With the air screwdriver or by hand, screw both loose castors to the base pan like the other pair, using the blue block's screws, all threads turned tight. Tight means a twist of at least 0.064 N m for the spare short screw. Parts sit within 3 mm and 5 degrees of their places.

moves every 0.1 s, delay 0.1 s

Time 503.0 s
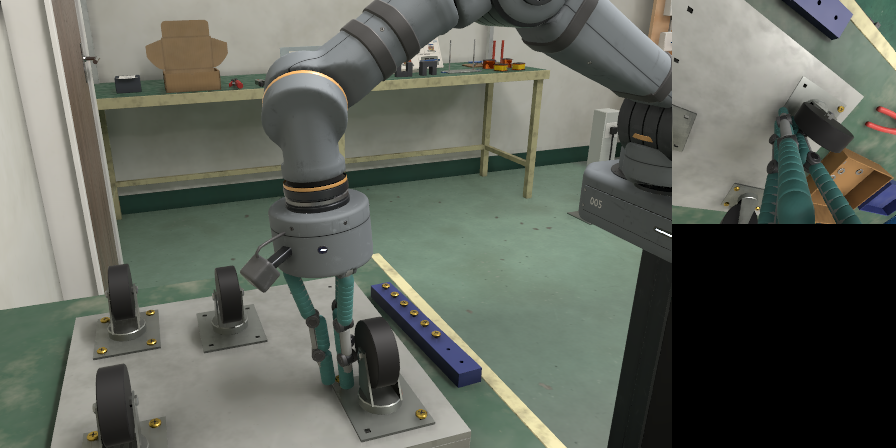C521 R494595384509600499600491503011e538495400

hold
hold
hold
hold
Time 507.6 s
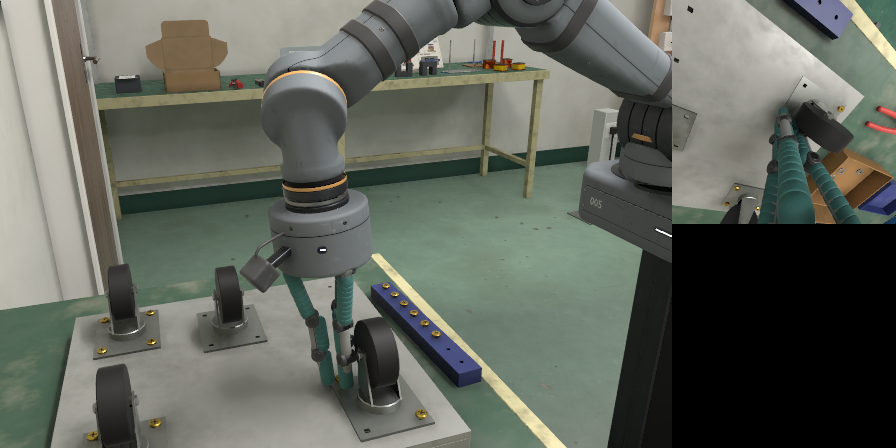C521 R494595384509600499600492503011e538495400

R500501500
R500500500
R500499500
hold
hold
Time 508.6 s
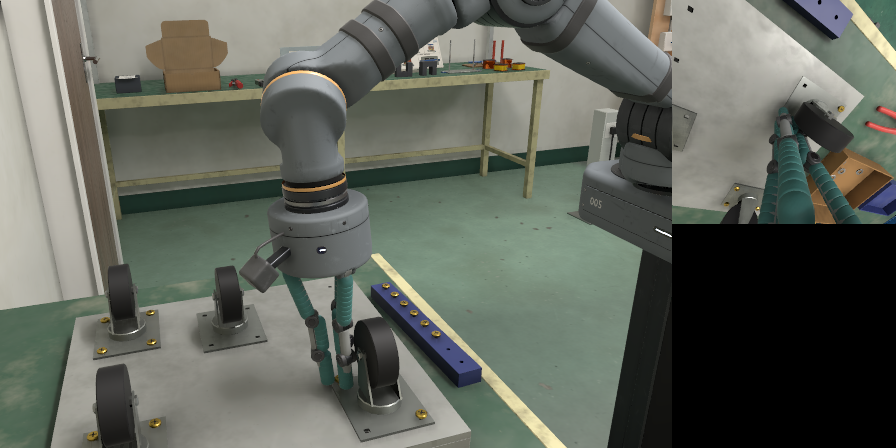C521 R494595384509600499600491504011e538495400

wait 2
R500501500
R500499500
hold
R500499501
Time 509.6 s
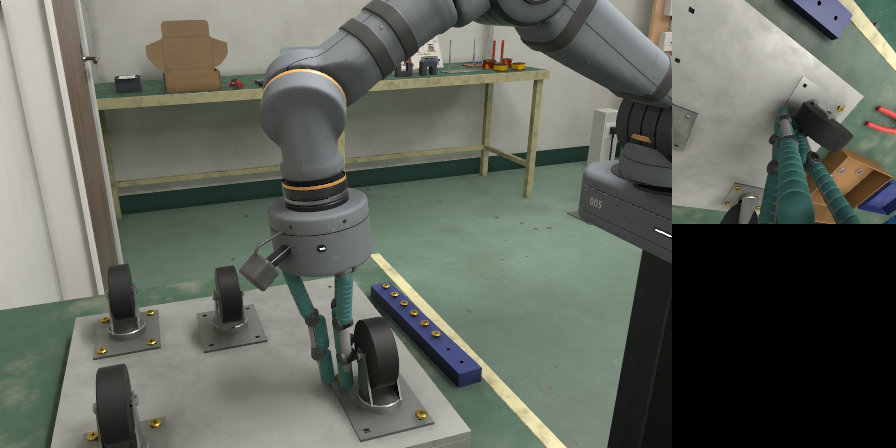C521 R494595385509600499600491504011e538495400

R500503500
R500503500
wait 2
R500498500
R499493500
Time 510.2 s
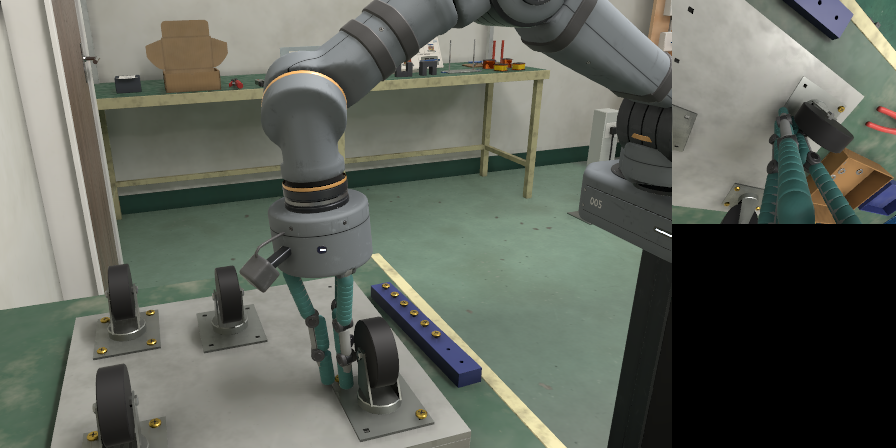C521 R494595385509600499600491503010e538495400

R499491500
R499493500
R499496500
R500497500
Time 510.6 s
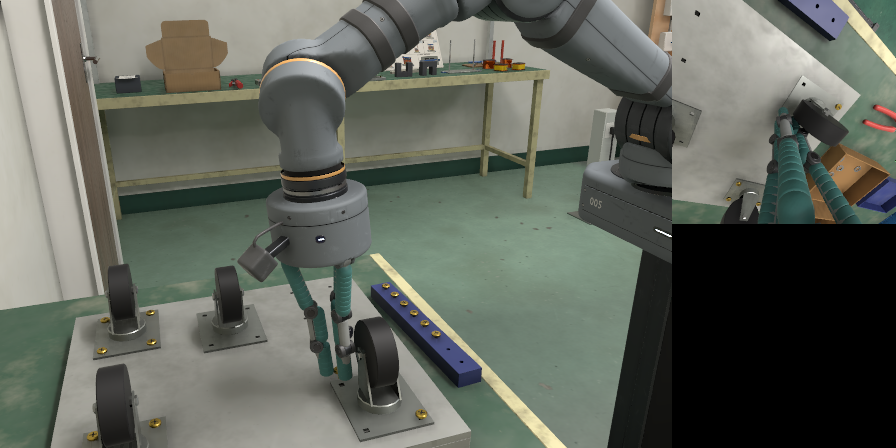C521 R494592385509600499600491504011e539494400

hold
hold
hold
hold
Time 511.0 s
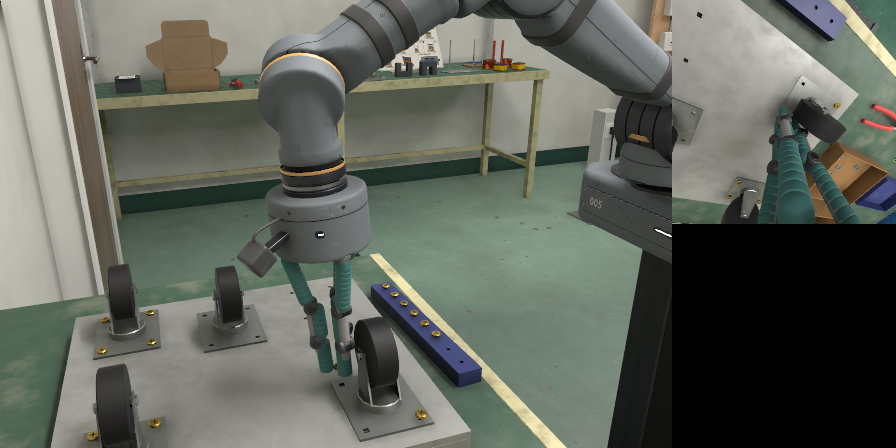C521 R494591385509600499600491504011e539493401

hold
R500503499
R501506498
R501506499
R501505500
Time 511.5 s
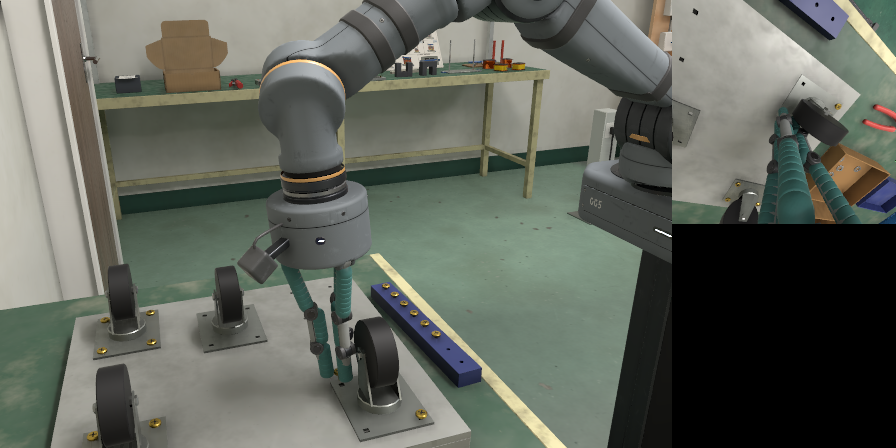C521 R494593384509600499600491504011e539494400

R500504500
R500503500
R500502500
hold
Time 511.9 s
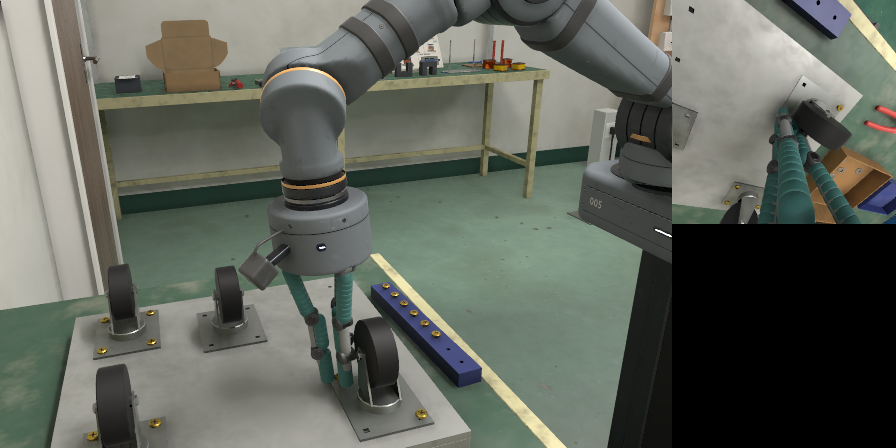C521 R494594384509600499600491503011e538495400

R500502500
hold
R501504500
hold
R501506500
hold
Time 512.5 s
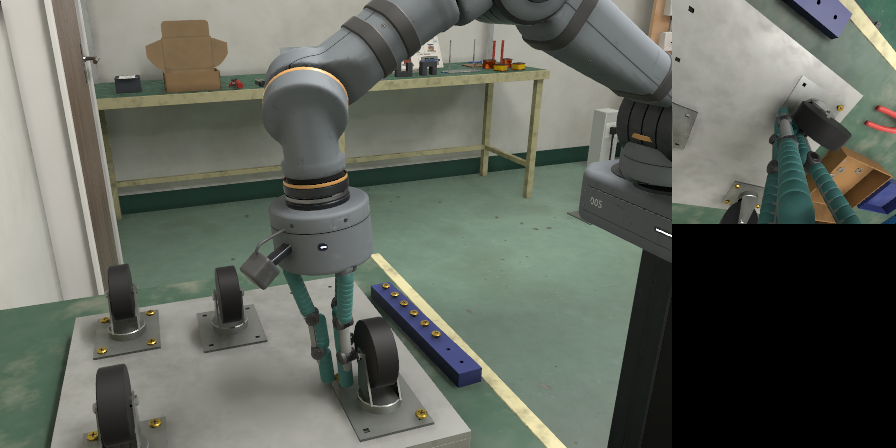C521 R494594384508600499600492503010e539495400

hold
R500503500
R500500500
R501499500
R501498501
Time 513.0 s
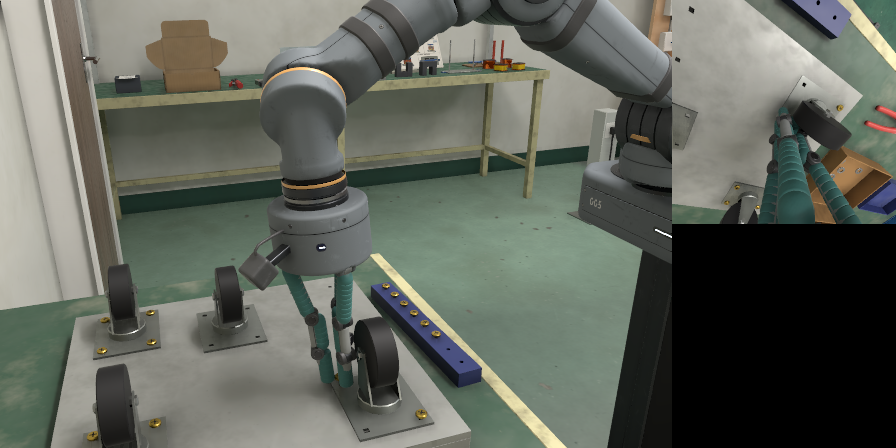C521 R494594384509600499600491503011e538495400

R501499501
R500501500
R500502500
R500502500
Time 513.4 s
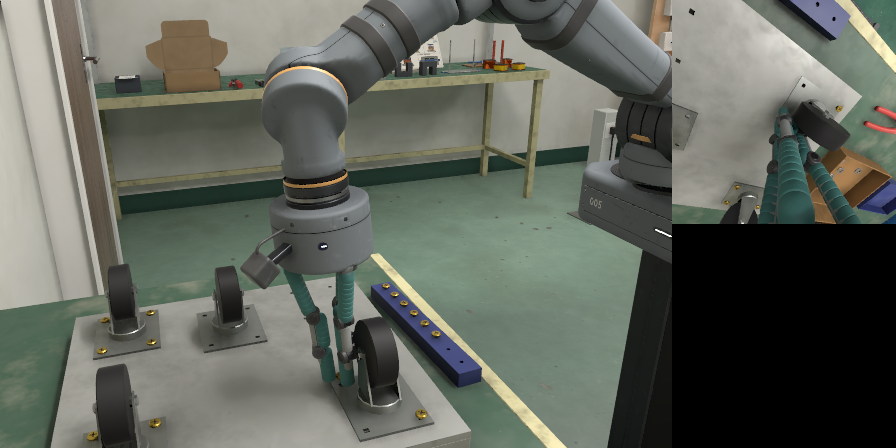C521 R494594384509600499600491504011e539494400

R500503500
R500504500
R500503500
R501503500
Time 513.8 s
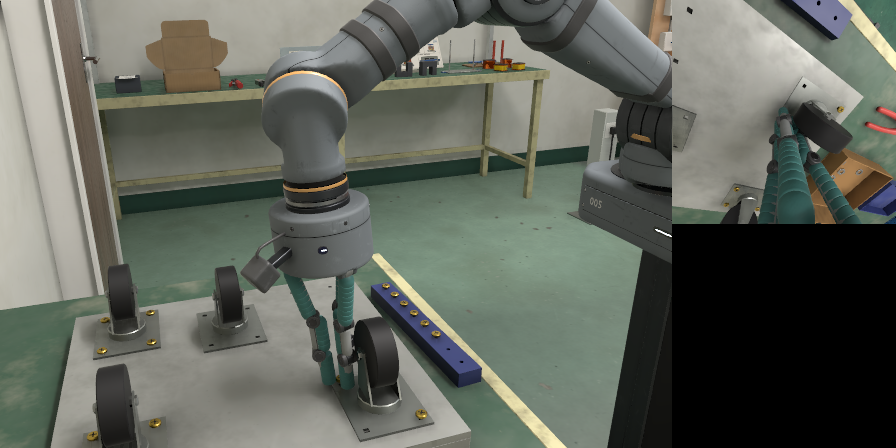C521 R494595384509600499600491503011e538495400

hold
hold
R500501500
R500499500
hold
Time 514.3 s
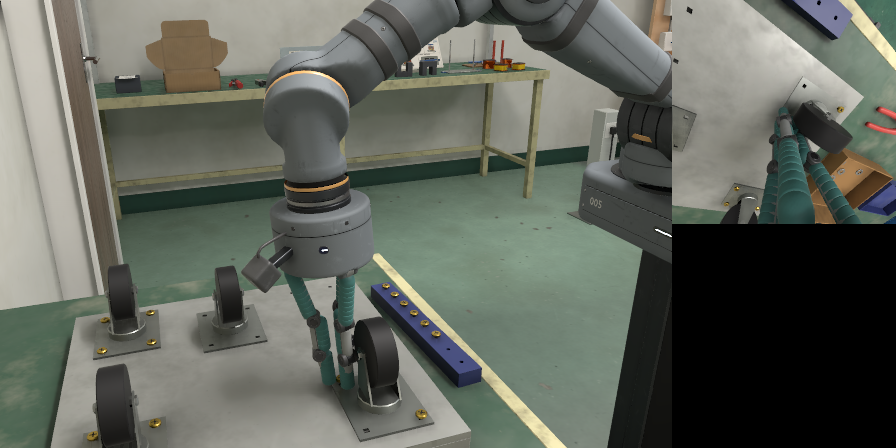C521 R495595384508600499600492503011e539495400

R500499500
hold
hold
R500502500
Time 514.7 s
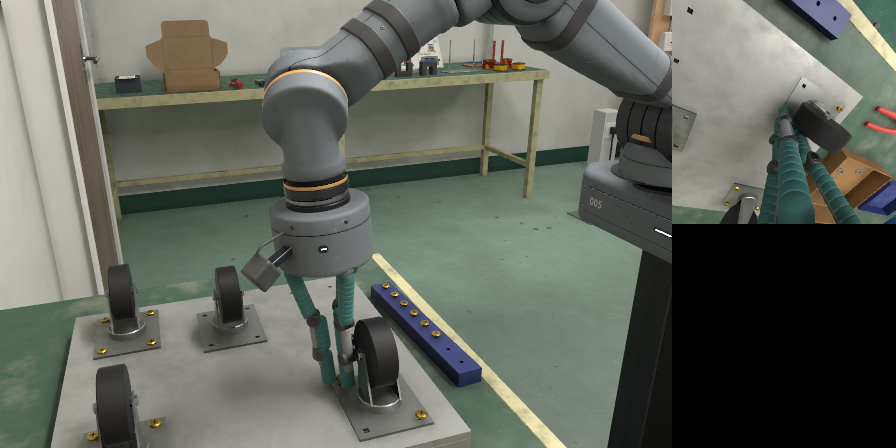C521 R495595384509600499600491504011e539495400

R501503500
hold
R499502500
R500500500501500501500
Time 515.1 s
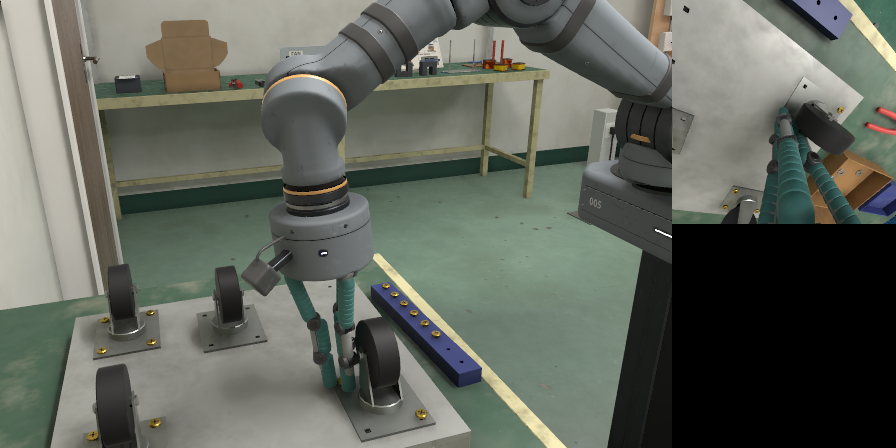C521 R495596384509600499600491503011e538495400

hold
hold
R500500500500500500510
R500500500500500500505
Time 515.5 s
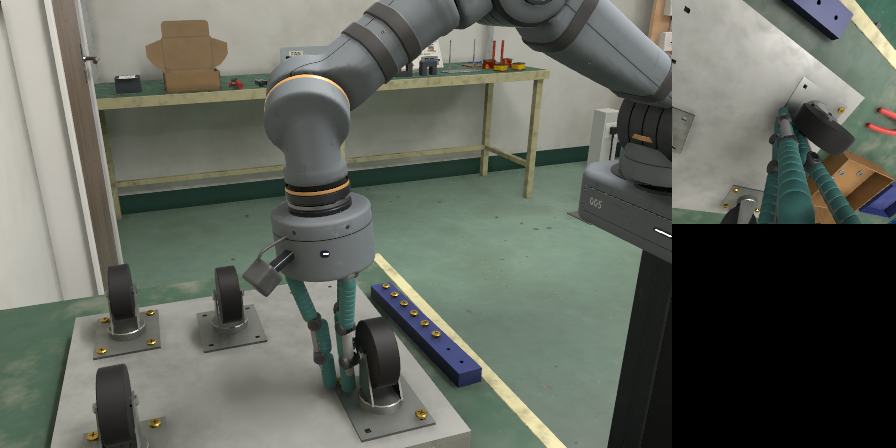C521 R495596384508600500600492503011e539495400

hold
hold
R499499500
R499496500
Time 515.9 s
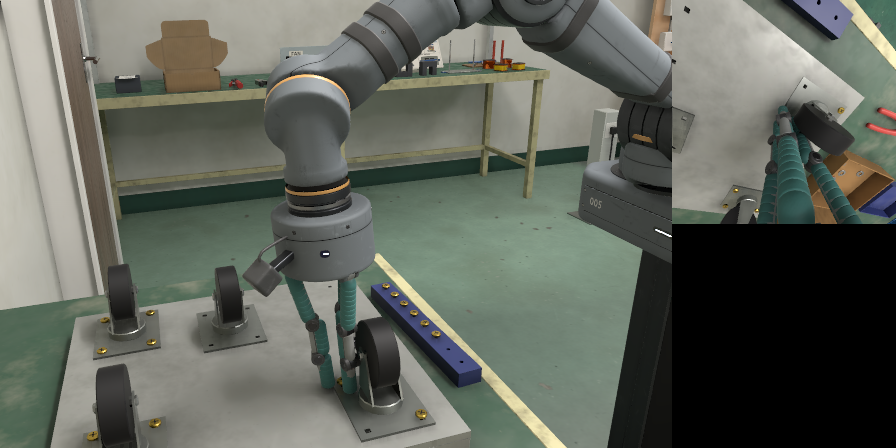C521 R495596384508600500600492503016e539495400

R499487500
R498475500
R497465500500500500504
R497459501
